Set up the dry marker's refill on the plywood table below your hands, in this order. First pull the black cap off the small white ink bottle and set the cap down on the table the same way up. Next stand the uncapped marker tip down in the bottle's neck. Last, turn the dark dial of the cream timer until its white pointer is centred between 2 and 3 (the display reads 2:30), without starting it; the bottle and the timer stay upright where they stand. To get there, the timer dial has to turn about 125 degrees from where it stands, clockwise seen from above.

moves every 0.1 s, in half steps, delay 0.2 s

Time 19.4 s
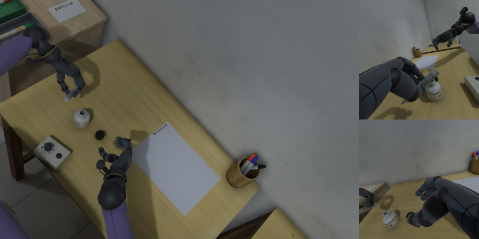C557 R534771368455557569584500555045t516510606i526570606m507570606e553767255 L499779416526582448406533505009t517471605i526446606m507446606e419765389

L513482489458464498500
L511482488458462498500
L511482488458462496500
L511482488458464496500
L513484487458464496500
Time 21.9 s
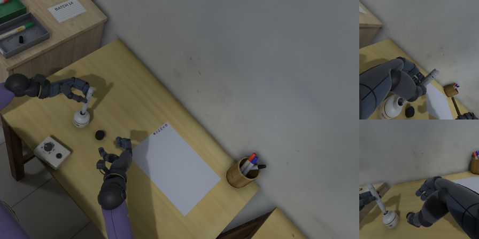C557 R534771368455557569584500555045t516510606i526570606m507570606e553767255 L510771408588511454458477412009t517471605i526446606m507446606e407793365

L500508498
L500504500
L502502502
L500500502502500500500
L500500500506500498500
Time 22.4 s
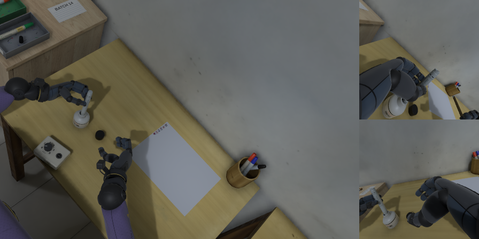C557 R534771368455557569584500555045t516510606i526570606m507570606e553767255 L510775408588510454458477412009t517471605i526446606m507446606e406794363

L496500496510500496500
L496500492512500495500
L496502492510500494500
L496502494506500496500
hold
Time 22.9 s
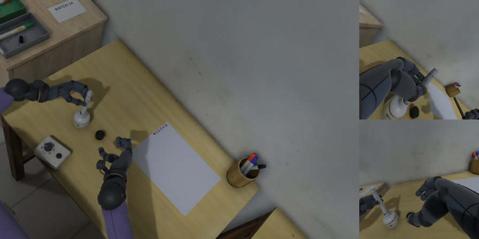C557 R534771368455557569584500555045t516510606i526570606m507570606e553767255 L509776408589511455457484411009t518471605i526446606m507446606e405794363

L500502496502500500500
hold
hold
L500496500494500504500
L500492502490500506500
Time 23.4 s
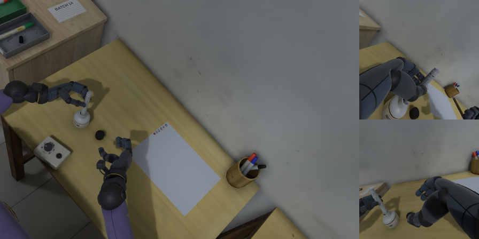C557 R534771368455557569584500555045t516510606i526570606m507570606e553767255 L509776407589511456457488411009t518471605i526446606m507446606e404794362

L500490502490500506500
L500488502492500504500
L500488502494500504500
L500490500496500502500
hold
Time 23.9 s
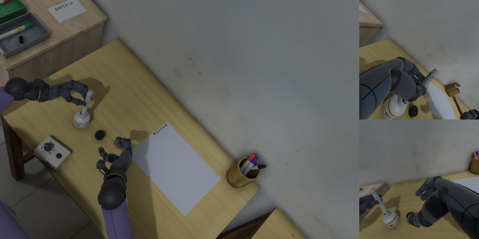C557 R534771368455557569584500555045t516510606i526570606m507570606e553767255 L510775408588511455457480412009t517471605i526446606m507446606e406794363

hold
hold
L498502498502500502500
L498506498502500504500
L498506498502500504500
L500502500
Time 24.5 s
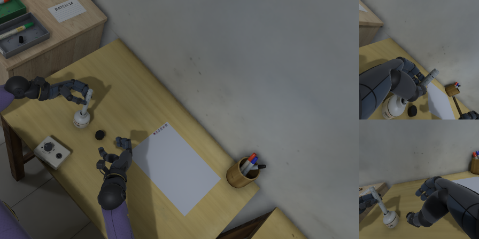C557 R534771368455557569584500555045t516510606i526570606m507570606e553767255 L510774408588511454458478412009t517471605i526446606m507446606e406793364

L500500502
L500500504502500498500
L500500500504500498500
L498500496506500496500
L496498492510500494500
